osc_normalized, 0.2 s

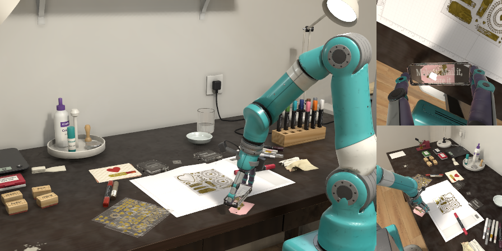R 173 -274 48, 11 -18 -98, -86 -51 0, 106, tips 0 -62 123, 10 60 124, -10 61 124. Camera 894 646 581, -50 -82 -29, -86 51 1

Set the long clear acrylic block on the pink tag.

[0.002, 0.009, -0.005, 0.000, 0.000, 0.000, -0.75, 0.000, 0.000, 0.000, 0.000, 0.000, 0.000, 0.000, 0.000, 0.000]
